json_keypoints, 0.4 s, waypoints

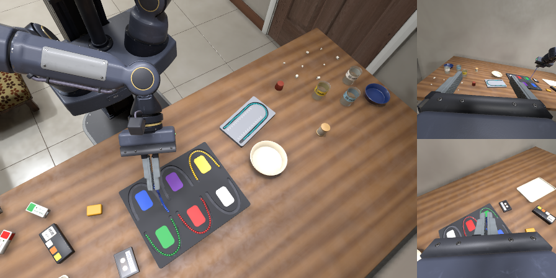R 591 -180 207, 64 -43 -63, -56 -83 0, 4. L 206 404 278, 98 -18 -7, -17 -98 11, 110. Camera 777 -225 775, -30 33 -89, 65 75 6
{"right": {"points": [514.5, -128.3, 283.2, 598.1, -170.1, 207.0, 584.9, -189.8, 207.0]}, "left": {"points": [88.3, 426.2, 286.3, 194.7, 340.7, 285.2, 217.3, 467.8, 270.3]}}

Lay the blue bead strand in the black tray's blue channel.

{"right": {"points": [475.1, -127.7, 273.7, 559.5, -167.4, 197.5, 548.8, -184.8, 197.5]}, "left": {"points": [88.3, 426.0, 286.2, 194.7, 340.6, 285.3, 217.2, 467.7, 270.4]}}
